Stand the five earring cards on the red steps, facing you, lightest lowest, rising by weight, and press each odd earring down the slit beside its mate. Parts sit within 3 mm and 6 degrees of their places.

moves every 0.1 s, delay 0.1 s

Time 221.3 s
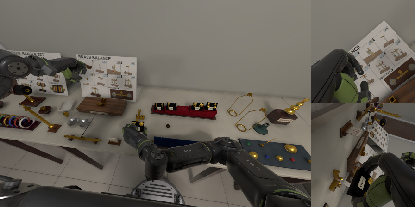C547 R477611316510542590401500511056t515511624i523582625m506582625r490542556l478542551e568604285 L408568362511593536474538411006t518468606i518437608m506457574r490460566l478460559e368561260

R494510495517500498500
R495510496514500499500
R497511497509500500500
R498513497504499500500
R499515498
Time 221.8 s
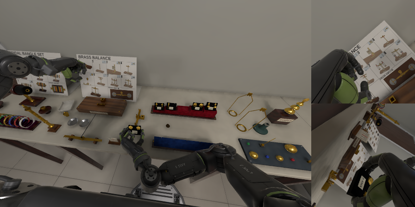C547 R474617315511516598401500511056t515511624i523582625m506582625r490542556l478542551e565609280 L408568362511593536474538411006t518468606i518437608m506457574r490460566l478460559e368561260

R500515499
R500514498t501512499i500495500m499494499r500501500e498502498
R501510499
hold
hold
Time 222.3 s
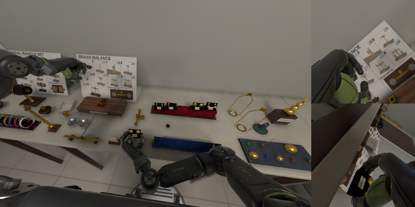C547 R473623314511516598401500511056t515511624i524582625m506582625r490543556l478542551e565610279 L408568362511593536474538411006t518468606i518437608m506457574r490460566l478460559e368561260

R501499499
hold
R502501499
R503504498
R504506498
R504506499
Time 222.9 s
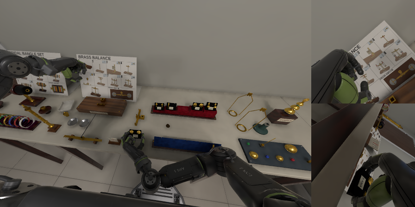C547 R474625314511516598401500511056t515511624i524582625m506582625r490543556l478542551e566610279 L408568362511593536474538411006t518468606i518437608m506457574r490460566l478460559e368561260

R503505499
hold
hold
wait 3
R501499499t499512499i500494500
R501500499
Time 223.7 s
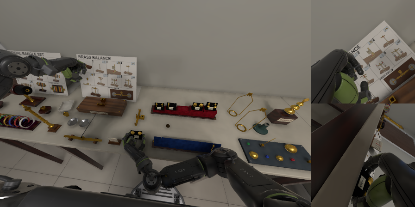C547 R475627314511516598401500511056t515511624i524582625m506582625r490543556l478542551e567611278 L408568362511593536474538411006t518468606i518437608m506457574r490460566l478460559e368561260

R501501499
R501502499
R501502499
R501501499
R501501499
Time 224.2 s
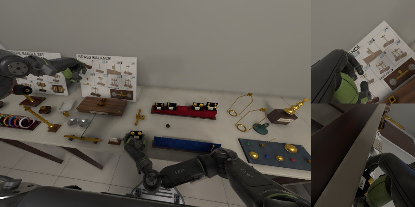C547 R475628314511516598401500511056t514512624i524582625m506582625r490543556l478542551e567611277 L408568362511593536474538411006t518468606i518437608m506457574r490460566l478460559e368561260

R501502499
hold
R500501499
R500501499t501512499
R500501499
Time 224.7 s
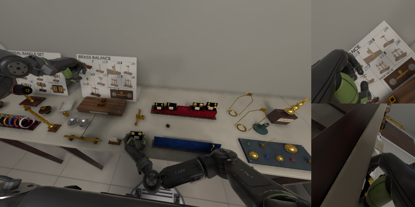C547 R475629314511516598401500511056t514512624i524582625m506582625r490543556l478542551e567612277 L408568362511593536474538411006t518468606i518437608m506457574r490460566l478460559e368561260

R501501499
R501501499
R501502499
hold
R501501499
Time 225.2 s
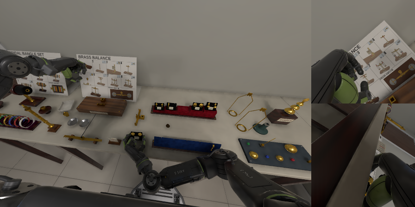C547 R475631314511516598401500511056t514511624i524582625m506582625r490543556l478542551e567612277 L408568362511593536474538411006t518468606i518437608m506457574r490460566l478460559e368561260

R501502499
R501499499
hold
hold
hold
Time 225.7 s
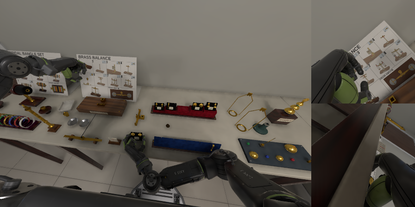C547 R475631314511516598401500511056t514512624i524582625m506582625r490543556l478542551e567612276 L408568362511593536474538411006t518468606i518437608m506457574r490460566l478460559e368561260

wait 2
Rt502510500m500495500
Rt501505500i500498500m500498500
Rt500499500i500501500m500501500
Rt500498500i500503500m500502500
Rt500496500i500504500m500504500
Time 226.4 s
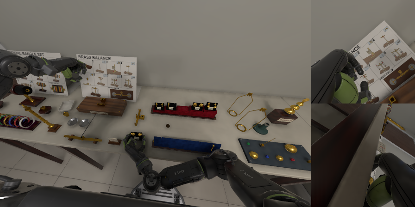C547 R475631314511516598401500511058t514510624i524583626m506583625r490543556l478542551e567612276 L408568362511593536474538411006t518468606i518437608m506457574r490460566l478460559e368561260

Rt500492500i500508500m500508500r500498502l500499501
Ri500506500m500506500r500499504l500499503
Rt501496500l501497504
Rr500499506l501499505
hold
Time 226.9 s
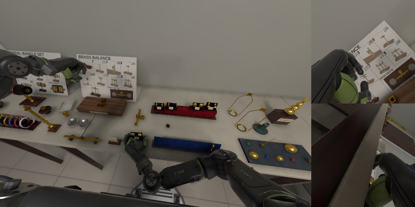C547 R475631314511516598401500511073t514502624i524591626m506591625r490541559l478540554e567612276 L408568362511593536474538411006t518468606i518437608m506457574r490460566l478460559e368561260

Rm501500500r500499505l500500503
Rr500500502
Rr500500502l500500502
hold
R501491499
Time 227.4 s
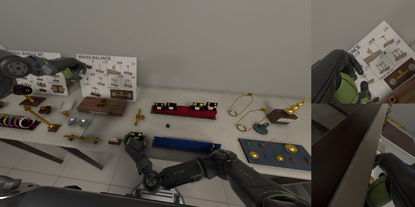C547 R475631314511516598401500511074t515502624i524591626m507591625r490540566l478539559e567612276 L408568362511593536474538411006t518468606i518437608m506457574r490460566l478460559e368561260

R501481499
R501473499l501500500
R501469499
R501471499498503503500e493497506
R500476498495506507500e488501501
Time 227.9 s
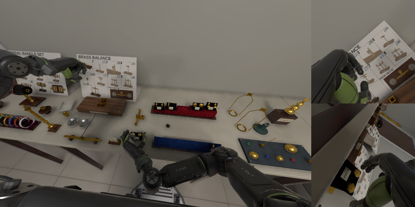C547 R475619314511516598401500511074t515502624i524591626m507591625r490540566l479539559e567610278 L408568362511593536474538411006t518468606i518437608m506457574r490460566l478460559e368561260

R499480497493509510500e484506496
R500481497492509512500
R500483497494508510500
R500487498496506507500
R500493499498503504500
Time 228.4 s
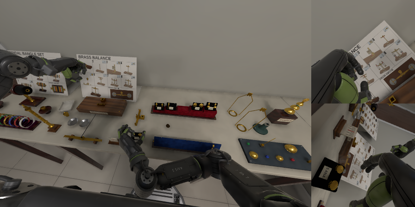C547 R474610313521531593405484527074t515502624i524591626m507591625r490540566l479539559e559613277 L408568362511593536474538411006t518468606i518437608m506457574r490460566l478460559e368561260

R501497499
hold
hold
hold
Re497491512
Re496479526
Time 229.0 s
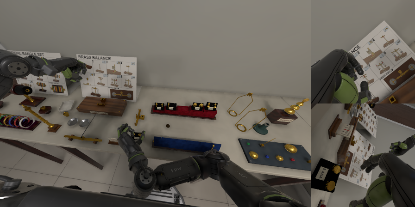C547 R474610313521532592405483528074t515502624i524591626m507591625r490540566l479539559e559612278 L409568362511593536474538411006t518468606i518437608m506457574r490460566l478460559e368561260

Re494470533
R501500499e492467533
Re490466530
R501500499499500500500e487464528
Re486464525
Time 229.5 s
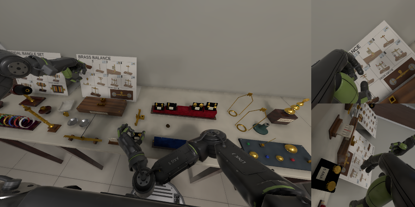C547 R474610313521532592405483528074t515502624i524591626m507591625r490540566l479539559e556599291 L408568362511593536474537411006t518468606i518437608m506457574r490460566l478460559e368561259

Re484463522
R501500499e482462519
Re480462516
Re479462513
R501499499e478462510
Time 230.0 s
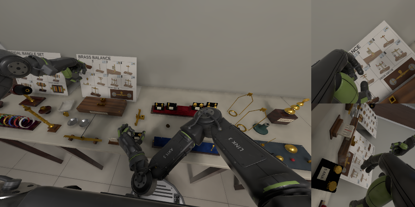C547 R474609313521532592405483528074t515502624i524591626m507591625r490540566l479539559e546574304 L409568362511593536474537411006t518468606i518437608m506457574r490460566l478460559e368561259

Re476464506
R501500499e476464504
R502499499499501500500t500508500i500492500m500492500e477467501
R501498500497503503500t500512500i500489500m500488500e490486500
R501497500495505506500t500512500i500489500m500488500
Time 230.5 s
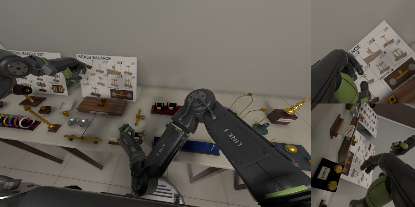C547 R475609313522533592406482529065t515506624i524586626m507586626r490540566l479539559e536559306 L409568362511593536474538411006t518468606i518437608m506457574r490460566l478460559e368560259

R501497500494507510500t500511500i500489500m500488500
R501496500492509512500t500510500i500488500m500489500
R500495501491510513500t500509500i500494500m500494500
R500495501491510513500t500503500i500496500m500496500e511527496
R500495500492510513500t500503500i500498500
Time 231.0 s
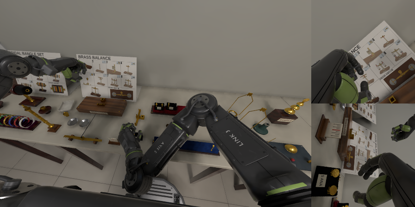C547 R475609313527550582416470546033t515523625i524571626m507570626r490540566l479539559e538564306 L409568362511593536474538411006t518468606i518437608m506457574r490460566l478460559e368560259

R502496501492510513500t500503499i500496499m500497499r500500499
R501496501492510514500t500502500i500499500m499500500r500500499
R501496501491511514500m500501500r501500500
R501496501491510513500m500501500r500500501
R501497501491510513500e501510496
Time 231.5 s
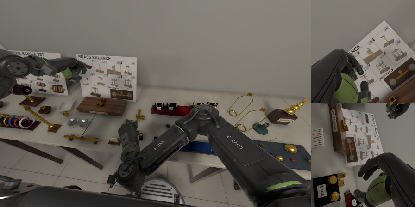C547 R475608314527569567436460566029t515525624i524569626m506569625r490540566l479539559e543575303 L409568362511593536474538411006t518468606i518437608m506457574r490460566l478460559e368560259

R502497501492510513500
R502497501492510513500
R502497501491510514500
R501497501491510514500e500501500
R502497501491510513500e498487505
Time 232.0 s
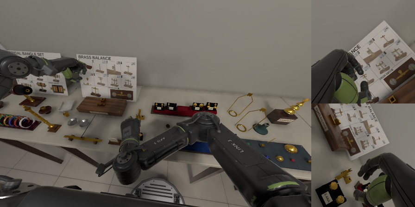C547 R475608314518585550461460583029t515525625i524569626m506569625r490540567l479539559e545582301 L409568362511593536474538411006t518468606i518437608m506457574r490460566l478460559e368560259

R502497501492510513500e499488505
R502497501491510513500e502497501
R503498500491510513500e504504499
R503498500491510513500
R503499500491511513500e504511496
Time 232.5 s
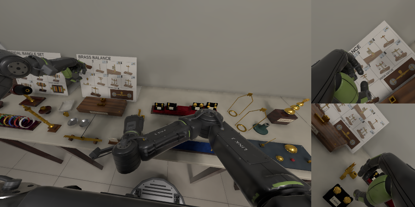C547 R475607314505594534487467594029t515525625i524569626m506569625r490540567l479539559e546579302 L409568362511593536474538411006t518468606i518437608m506457574r490460566l478460559e368560259

R502499501491510513500
R502500501492509512500e505505498
R503503501494507509500e505500500
R503505501497505506500
R501511500498502503500
